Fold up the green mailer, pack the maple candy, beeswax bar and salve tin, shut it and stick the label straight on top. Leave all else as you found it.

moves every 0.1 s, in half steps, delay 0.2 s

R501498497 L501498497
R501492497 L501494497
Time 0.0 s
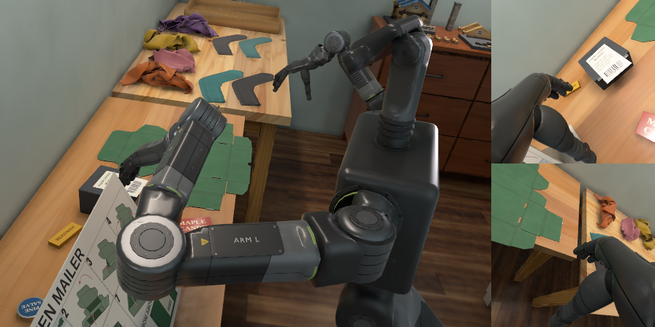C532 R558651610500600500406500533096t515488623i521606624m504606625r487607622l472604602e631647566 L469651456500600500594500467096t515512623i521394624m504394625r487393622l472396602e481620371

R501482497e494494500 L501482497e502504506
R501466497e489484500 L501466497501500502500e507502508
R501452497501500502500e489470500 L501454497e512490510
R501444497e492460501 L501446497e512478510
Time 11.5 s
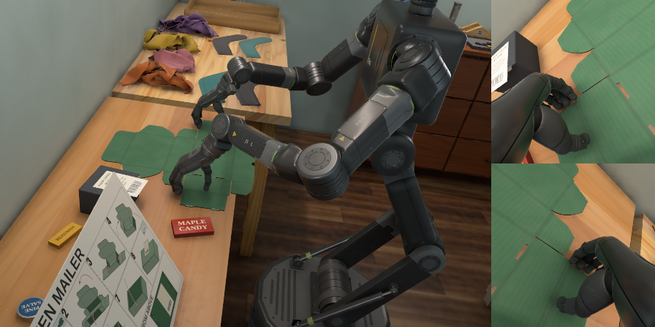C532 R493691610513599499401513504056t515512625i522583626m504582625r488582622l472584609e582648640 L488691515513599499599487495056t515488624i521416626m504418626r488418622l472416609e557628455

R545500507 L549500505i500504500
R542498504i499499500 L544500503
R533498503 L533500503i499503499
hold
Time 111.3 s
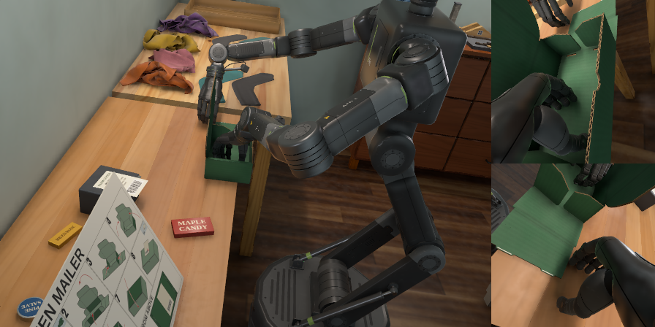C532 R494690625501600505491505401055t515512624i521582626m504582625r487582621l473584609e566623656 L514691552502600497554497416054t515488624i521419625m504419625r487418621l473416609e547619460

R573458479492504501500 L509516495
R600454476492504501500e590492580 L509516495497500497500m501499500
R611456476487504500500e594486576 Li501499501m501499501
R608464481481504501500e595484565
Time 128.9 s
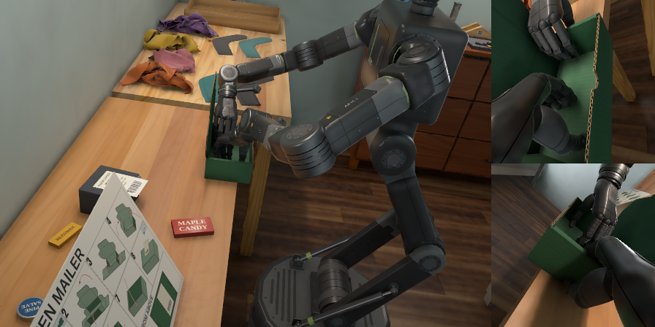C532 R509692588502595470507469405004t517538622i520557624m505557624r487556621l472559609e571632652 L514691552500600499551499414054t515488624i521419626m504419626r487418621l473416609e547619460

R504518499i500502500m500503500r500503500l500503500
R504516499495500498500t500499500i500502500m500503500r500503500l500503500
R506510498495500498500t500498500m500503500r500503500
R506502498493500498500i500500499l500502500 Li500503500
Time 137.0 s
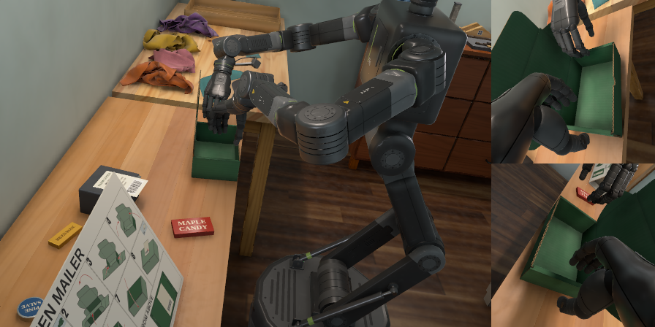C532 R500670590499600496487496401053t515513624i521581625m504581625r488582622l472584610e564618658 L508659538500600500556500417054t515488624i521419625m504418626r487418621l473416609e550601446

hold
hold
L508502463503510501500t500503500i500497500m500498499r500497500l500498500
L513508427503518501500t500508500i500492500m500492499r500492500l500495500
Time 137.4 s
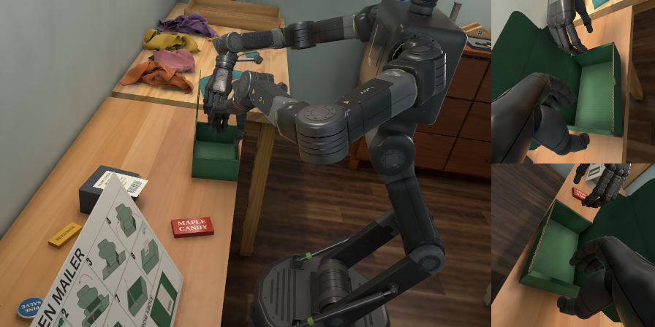C532 R501668589500600497485497401053t515513624i521581625m504581625r488582622l472584610e565617659 L508659538500600500556500417054t515488624i521419625m504418626r487418621l473416609e550601446

R504498499 L513512403503520501500t500513500i500488500m500488500r500488500l500492499
L511512404503520501500i500490500l500493499
L504514407500518500500t500506500
L499516411500514500500l500496499
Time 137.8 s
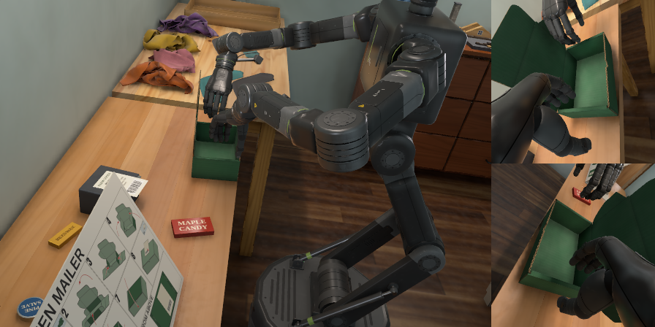C532 R501668589500600496485496401053t515513624i521581625m504581625r488582622l472584610e565617659 L510661525499600501546501411073t515497624i521409625m504409625r487408621l473409608e557599437

L492518415500514500500e535488474
L484518416500512500500
L473520416498512501500
L465522417497510499500
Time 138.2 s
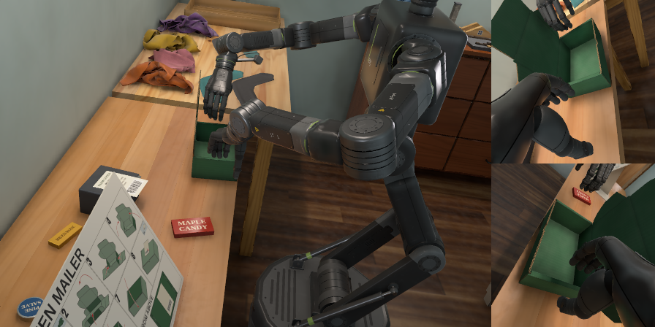C532 R501668589500600496485497401053t515513624i521581625m504581625r488582622l472584610e565617659 L509665507499600502536502407080t515501624i521406625m504406626r487406621l473406607e567596429

L455524421497510499500
L449526421498508501500
L443528423498508501500
L444526429
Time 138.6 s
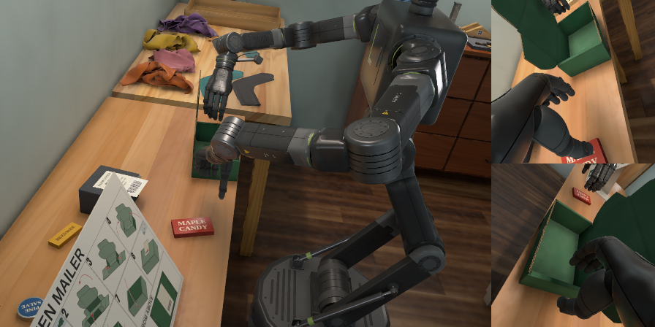C532 R501668589500600497485497401053t515513624i521581625m504581625r488582622l472584610e565617659 L501670490500600501530501405080t515501624i521406625m504406626r487406621l473406607e569597428

L462516456
L486504484
L499498498
hold
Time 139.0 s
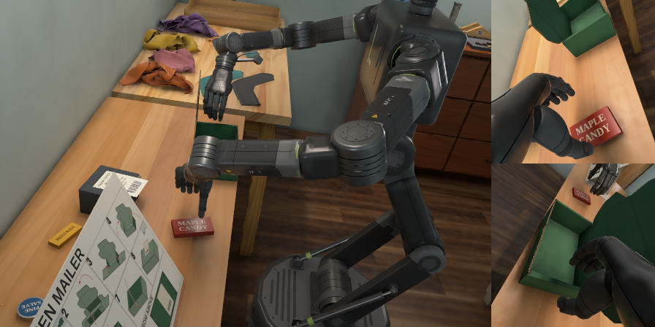C532 R501668589500600497485497401053t515513624i521581625m504581625r488582622l472584610e565617659 L492675478500600501528501404080t515501624i521406625m504406626r487406621l473406607e565601432

hold
L502528495e492506507
L502558489
L503568490
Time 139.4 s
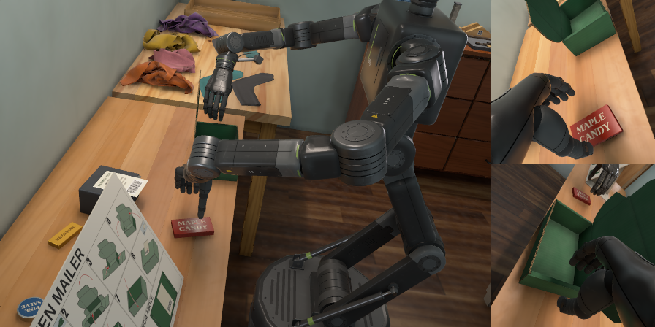C532 R501668589500600497485497401053t515513624i521581625m504581625r488582622l472584610e565617659 L492675478500600500528500404080t515501624i521406625m504406626r487406621l473406607e565601432

L502560495
L502546499
L502538499498500501500
L501522502
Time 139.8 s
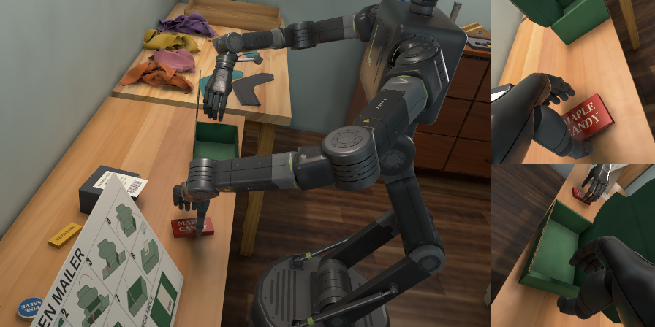C532 R501668589500600497485497401053t515513624i521581625m504581625r488582622l472584610e565617659 L492686476500600500528500404080t515501624i521406625m504406626r487406621l473406607e563606435

hold
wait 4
L503496503
hold
L503496501
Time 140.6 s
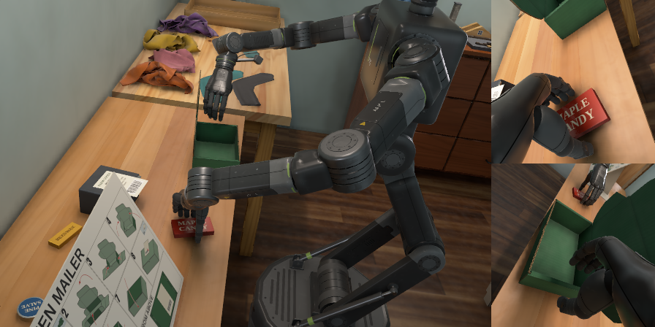C532 R501668589500600497485497401053t515513624i521581625m504581625r488582622l472584610e565617659 L492692476500600500528500404080t515501624i521406625m504406625r487406621l473406607e562609437

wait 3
Lt500494500i500506500m500505500r500507500l500506502
Lt500488500i500511500m500511500r500512500l499511502
Lt500487500i500512500m500512500r500513500l499513501
Lt500488500i500512500m500512500r500513500l499509500
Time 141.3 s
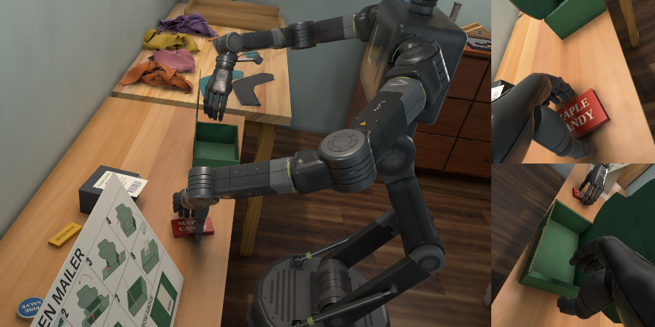C532 R501668589500600497485497401053t515513624i521581625m504581625r488582622l472584610e565617659 L492692476500600500528500404078t515500624i521407625m504407626r487407621l473407608e563609437

Lt500489500i500512500m500512500r500511500l500508499
Lt500499500i500501500m500500499r500504500l500501500
Lt501484498i500505499m500501499
Lt502470494i500511498m500503498r500502500
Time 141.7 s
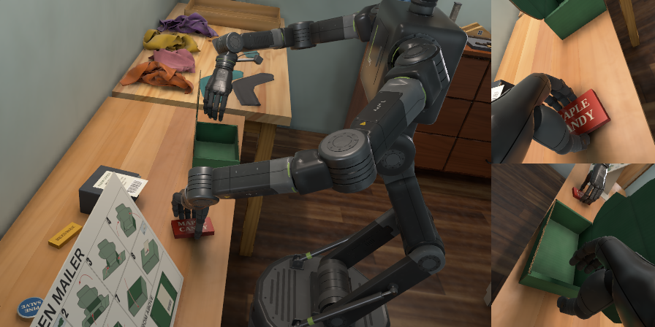C532 R501668589500600497485497401053t515513624i521581625m504581625r488582622l472584610e565617659 L492692476500600500528500404053t515488624i521421626m504421626r487422621l472422609e563609437

Lt502463491i500516497m500508498r501504500
Lt501466492i500518497r501505499
Lt501464490i499522496m500513497l500504500
hold
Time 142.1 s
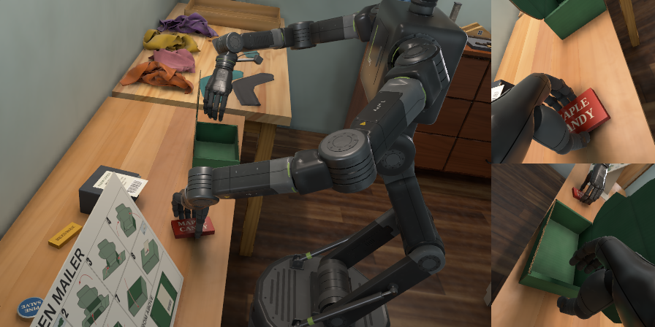C532 R501668589500600497485497401053t515513624i521581625m504581625r488582622l472584610e565617659 L492692476500600500528500404050t516485624i521420625m504420625r487421622l472421609e563609437

Lm500512498
Li500521496
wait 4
Lt500464490
hold
L503486501
L503466501
L501442502
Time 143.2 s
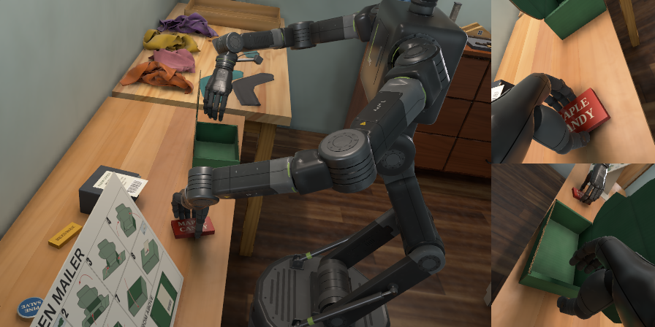C532 R501668589500600497485497401053t515513624i521581625m504581625r488582622l472584610e565617659 L492692476500600500528500404050t516485624i521420625m503421625r488421621l472425609e563609437

L501424502t500465490
L501430502e506464483
L503460501
hold
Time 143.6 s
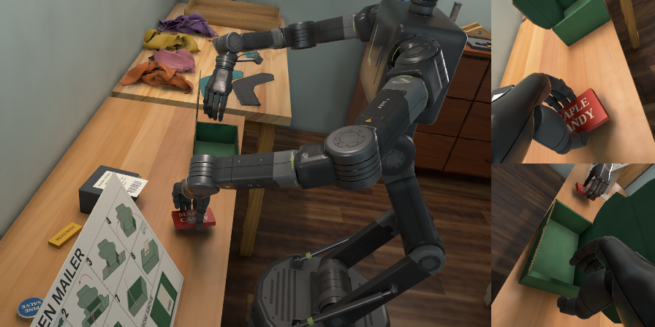C532 R501668589500600497485497401053t515513624i521581625m504581625r488582622l472584610e565617659 L492682476500600500528500404050t516485624i521420625m503421625r488421621l472425609e564605434

hold
hold
R533492520502520499500 L525486538502502499500
R564486540502540499500 L547474574503504501500
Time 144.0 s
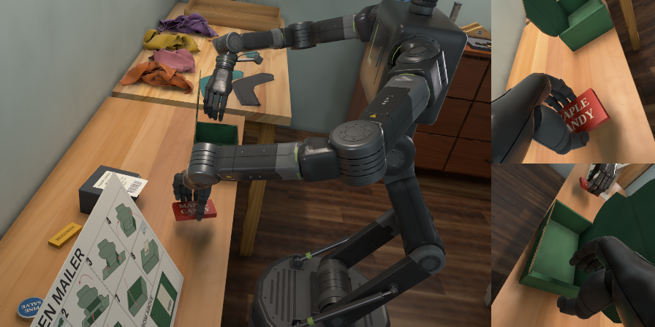C532 R501668589500600497485497401053t515513624i521581625m504581625r488582622l472584610e565617659 L492678476500600500528500404050t515485624i521420625m503421625r488421621l472425609e565602432

R586482553502552499500 L557468596503506503500
R585480551500552500500 L553468596503506501500
R584480548502552499500 L544472595503506501500e491490503
R580482547502552499500 L535476594502506499500e479494512
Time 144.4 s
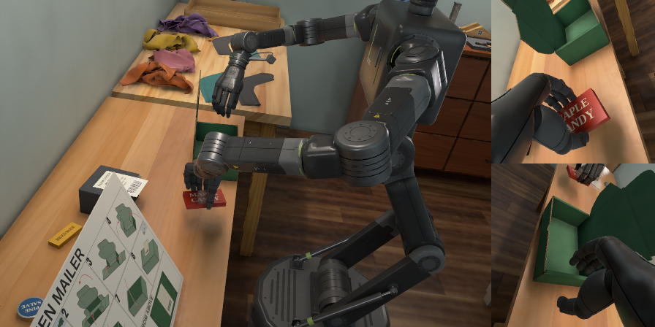C532 R510666595500600498464498407053t515513624i521581625m504581625r488582622l472584610e576615670 L499674487499600501525501403050t515485624i521420625m503421625r488421621l472425609e567600430

R579482545501552497500 L527480595502506499500t499465490i500520496m501512497e471498519
R576484542501548497500 L521484597502506499500e465504526
R549488529501532497500 L514484595503506501500e461506532
L509488597502506499500e453508541
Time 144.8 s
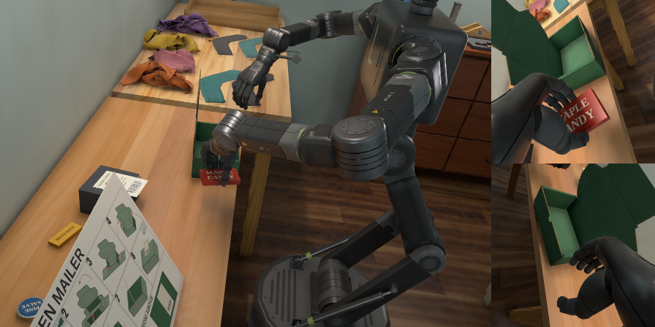C532 R527662605499600500433499426053t515513624i521581625m504581625r488582622l472584610e594609682 L506670506500600502521502402050t515485624i521420625m504421625r488421621l472425609e564599432

L496492604500506500500e442508556
R499500498 L486496612
L479496621498506501500
L475494621497506499500t502465491i499519497r500505500
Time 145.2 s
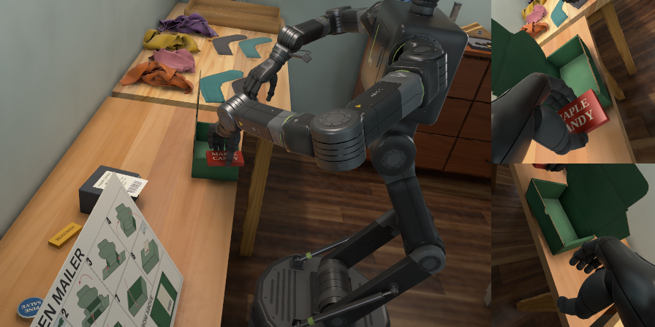C532 R533661609500600500423500436053t515513624i521581625m504581625r488582622l472584610e600606685 L508668523500600503518503402050t514486624i521421625m504421625r488420621l472425609e554600441

L476494607496506500500
L479498580
L488512547499502503500
L496532518e491512527
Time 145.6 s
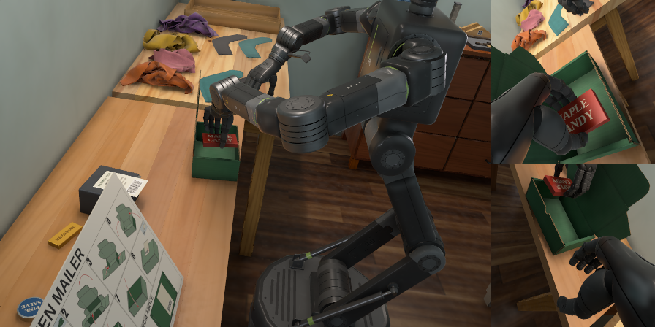C532 R533661609500600500423500436053t515513624i521581625m504581625r488582622l472584610e600606685 L503667550501600500513500401050t514486624i521421625m504421625r487420622l472425609e541603459

L500562500
L501584497
L503586497
L502566499
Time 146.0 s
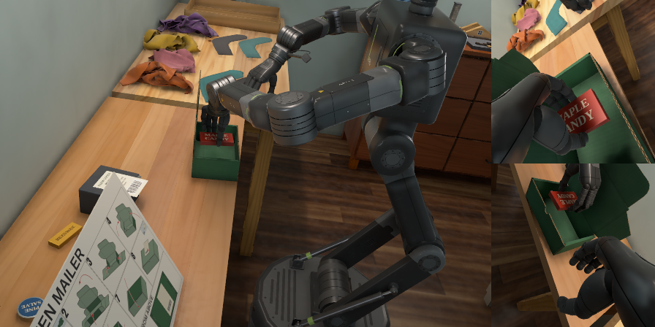C532 R533661609500600500423500436053t515513624i521581625m504581625r488582622l472584610e600606685 L501674556500600500512500401050t514486624i521421625m504421625r487420622l472425609e538606467

L501546497t503465491m500511498
L502532499
L501518497
hold
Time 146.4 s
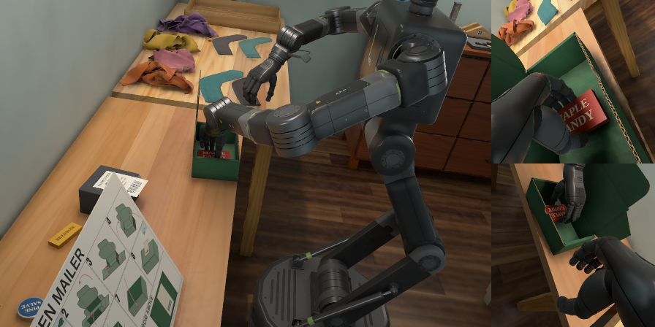C532 R533661609500600500423500436053t515513624i521581625m504581625r488582622l472584610e600606685 L501688556500600500513500401050t514486624i521421625m504421625r487420622l472425609e540614470

hold
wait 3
R503498497 L502498495
hold
hold
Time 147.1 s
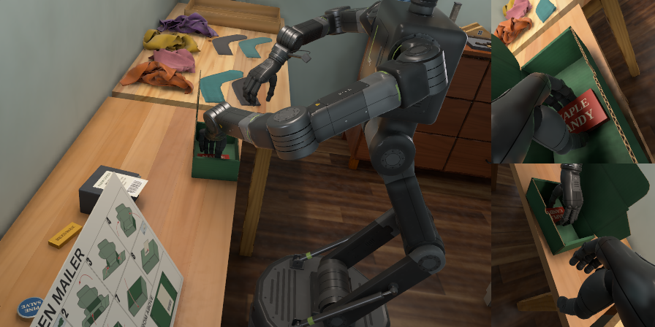C532 R533661609500600500423500436053t515513624i521581625m504581625r488582622l472584610e600606685 L500691556500600500512500401050t515486624i521421625m504421625r487421622l472425609e540616471

hold
Lt502474494i500515498m501508498r500504499
Lt500491499i500505500m500503500r500501500
Lt500501500i500499500m500499500r500499500l500499500
Li500499500r500498500l500498500
Lt500501500i500498500m500498500r500498500l500497500
Lt500502500i500498500m500498500r500497500l500497500
Lt500506500i500494500m500494500r500494500l500493500
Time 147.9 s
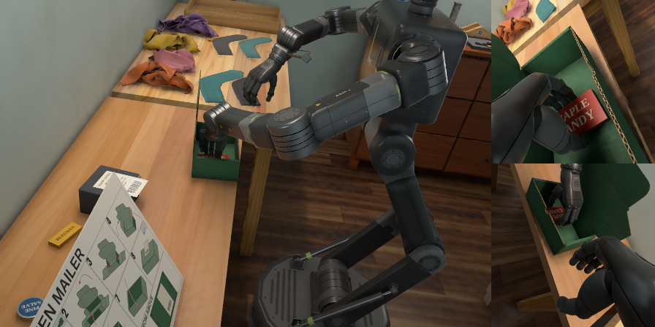C532 R533661609500600500423500436053t515513624i521581625m504581625r488582622l472584610e600606685 L501691556500600500513500401054t515488624i521419626m504419625r487419622l473424609e540616470

Lt500506500i500494500r500495500l500490500
Lt500503500i500497500m500497500r500497500
Li500501500
Lt500499500m500501500
Lt500499500
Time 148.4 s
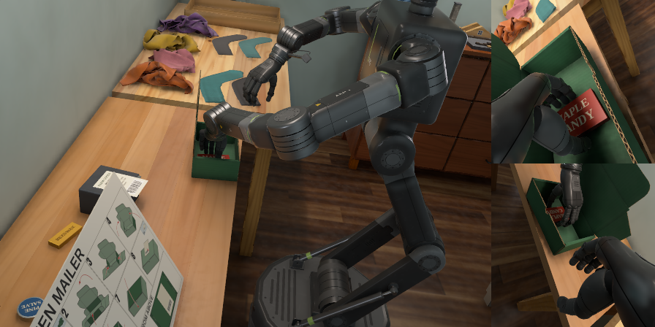C532 R533661609500600500423500436053t515513624i521581625m504581625r488582622l472584610e600606685 L501691555500600500513500401064t515493624i521414626m504414625r487414622l472412609e540616470

Lt500499500
hold
L501496497
L501480497
L501460497e492474490
L502440499e489462487
L502428499
L502414499
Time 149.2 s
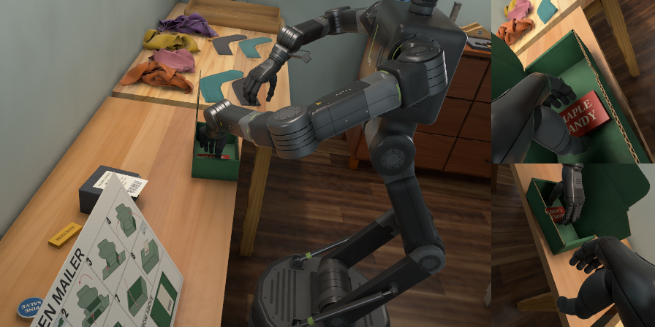C532 R533661609500600500423500436053t515513624i521581625m504581625r488582622l472584610e600606685 L501688555500600500513500401063t515492624i521415626m504414625r487414622l473412609e540614469

L501410497
L502436499
hold
hold
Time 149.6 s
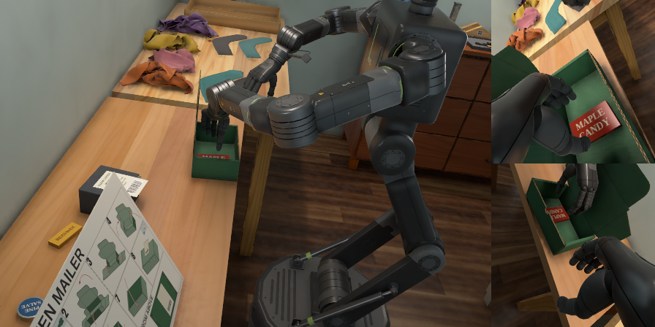C532 R533661609500600500423500436053t515513624i521581625m504581625r488582622l472584610e600606685 L501674556500600500513500401063t515492624i521415626m504414625r487414622l473412609e538605465

L502498499
hold
R496476495499498503500 L508480486502496499500i500499500r500503500l500503500
R489436489496494506500 L517450466504490500500t500492500i500503500m500502500
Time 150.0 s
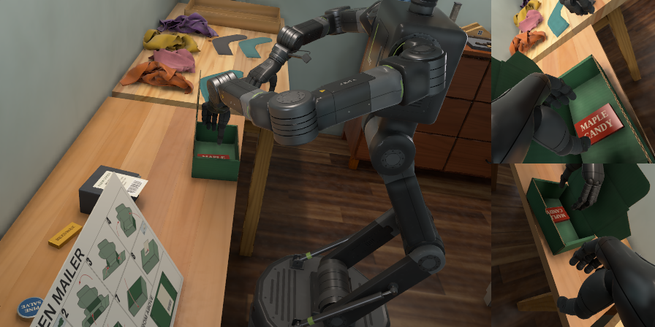C532 R533661609500600500423500436053t515513624i521581625m504581625r488582622l472584610e600606685 L501669555500600500513500401063t515492624i521415626m504414625r487414622l473412609e538604465

R482402485493490509500 L523424449507484502500t500498500i500501500r500502500l500501500e528460427
R481390484491488510500 L528414443509482501500t500495500i500502500r500501500l500500499e535454423
R481390484490486508500 L530416442509480501500t501487498i500508499m500505499e540454425
R480394486492486507500 L528418445507482502500t500498500i500501500m500501500l500501500
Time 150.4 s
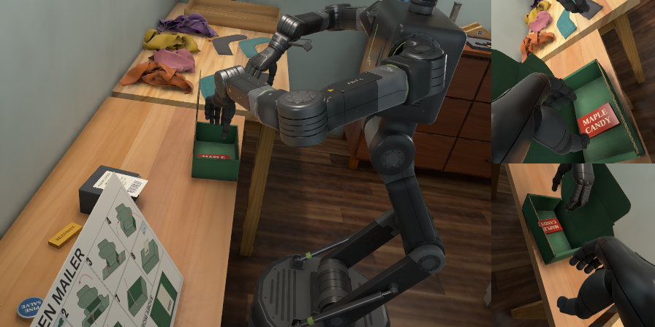C532 R530648607496600496427495432053t515513624i521581625m504581625r488582622l472584610e599603686 L504658549499600503520503402057t515488624i521416626m504416626r487416622l473415609e541600457

R477394485492488507500 L526418443507482502500t500503500m500501500
R480394486490488508500e473474495 L527416445507482502500i500497500
R485414489492490507500 L528416443507482502500
R493454494 L528416445508482504500
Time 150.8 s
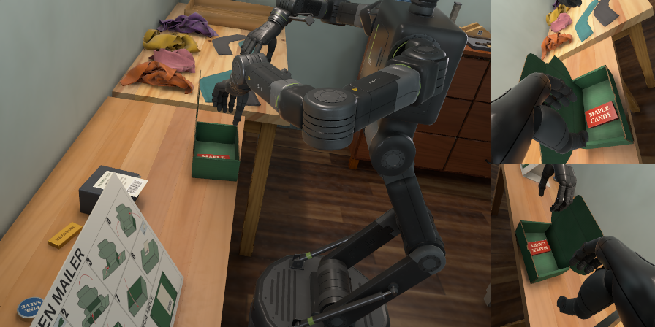C532 R526630604492599491433488427053t515513624i521581625m504581625r488582622l472584610e594598686 L508644539497600508531508405051t515484624i521418625m504418625r487416622l473415609e550592443

L528416445508480504500
R502500499 L529418446507482502500
L523434457507486502500
L512464476
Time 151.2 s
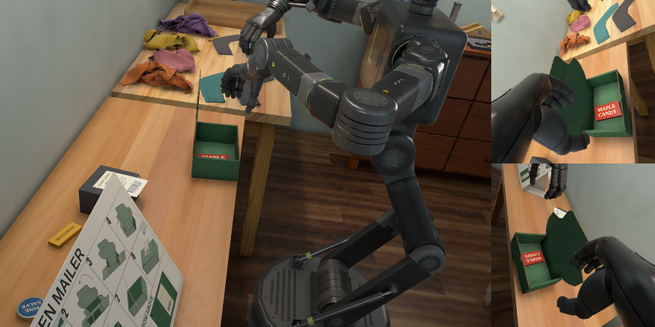C532 R524618602489599487437483425053t515513624i521581625m504581625r488582622l472584610e592595685 L514627528493599513543514411055t515488624i521418625m504418625r487417622l473415609e562585431

L504490494500498500500
hold
hold
hold
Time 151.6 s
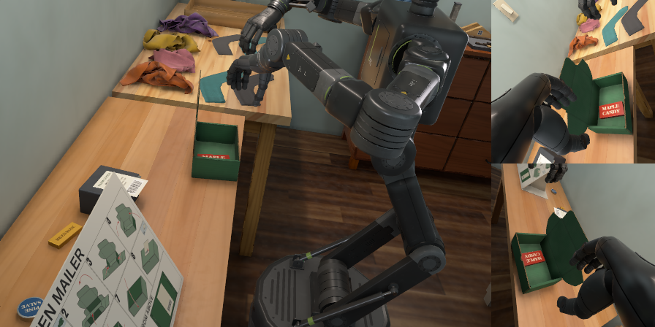C532 R524619602489599487436483425053t515513624i521581625m504581625r488582622l472584610e591595685 L517619523491598515549517414055t515488624i521418625m504418625r487417622l473416609e570583427

hold
L500498500
hold
hold
hold
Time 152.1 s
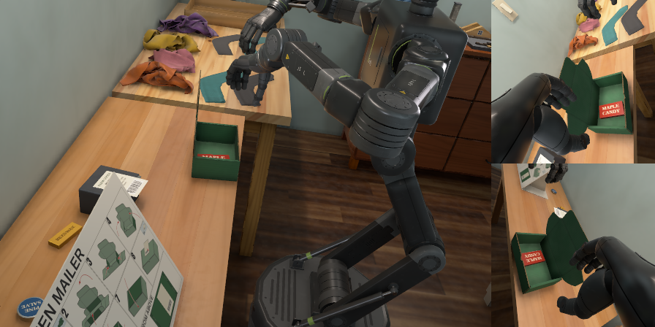C532 R524619602489599487436483425053t515513624i521581625m504581625r488582622l472584610e591595685 L516619523491599515549517414055t515488624i521418625m504418625r487417622l473416609e569583427

B503500501
B513501502
B526501504
B539502506
B549503508
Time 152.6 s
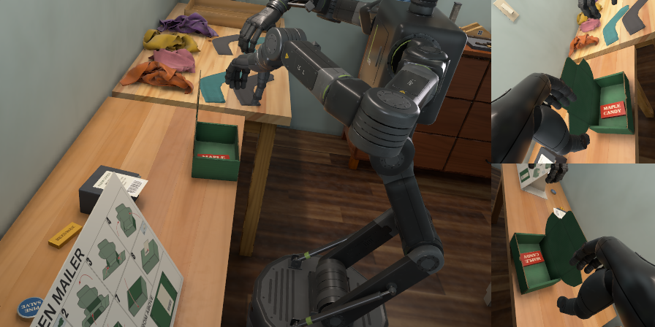C532 R522618602489598487437483425053t515513624i521581625m504581625r488582622l472584610e589595685 L515618523491598515549518415055t515488624i521418625m504418625r487417622l473416609e568583427

L490504502 B555503508
B555503508
B551503508
B544503507
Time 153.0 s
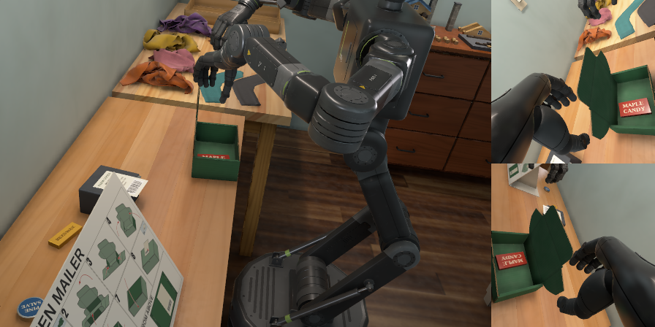C532 R498619601490599487438483423053t515513624i521581625m504581625r488582622l472584610e567596685 L493619521491599515551517416055t515488624i521418625m504418625r487417622l473416609e551583427

B534502505
B520501503
hold
hold
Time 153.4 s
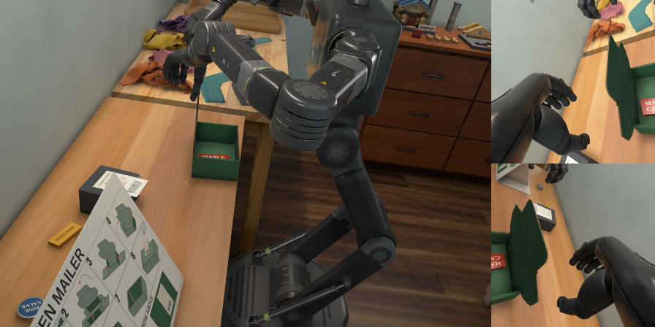C532 R480619599490599486440483422053t515513624i521581625m504581625r488582622l472584610e547595685 L476619519491599514552517417055t515488624i521418625m504418625r487417622l473416609e535583426

hold
hold
hold
hold
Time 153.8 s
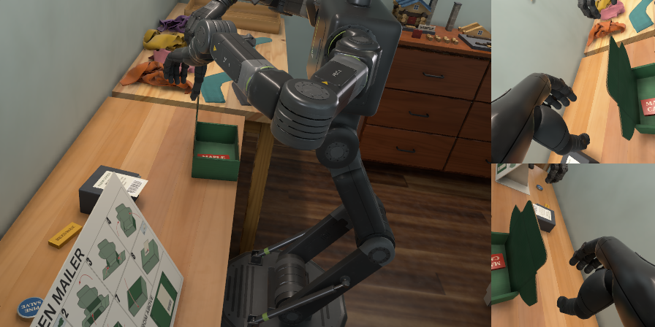C532 R482618599489598486440483422053t515513624i521581625m504581625r488582622l472584610e545595685 L478618519490598514552517417055t515488624i521418625m504418625r487417622l473416609e534583425

hold
hold
hold
hold
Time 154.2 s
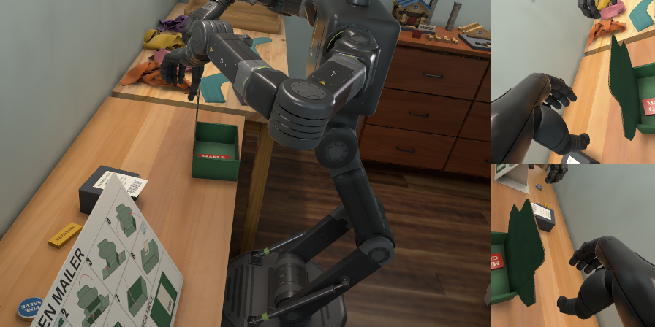C532 R480619599490599486440483422053t515513624i521581625m504581625r488582622l472584610e544595685 L476619519491599514552517417055t515488624i521418625m504418625r487417622l473416609e534583426

L479520478496492501500
L456542457493486503500
L444554442493482503500
L443552440491482505500
